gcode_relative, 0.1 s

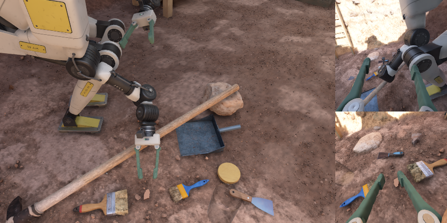R 376 -477 118, -2 -81 -59, -100 6 -5, 40. L 343 -75 480, -23 -93 -29, -90 32 -31, 124. Camera 430 -932 922, 4 71 -70, 100 -5 0

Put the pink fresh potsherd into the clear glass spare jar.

T1 G91 G1 X0.5 Y-0.5 Z-11.4 A1.2 B0.3 C-3.9 S39.9
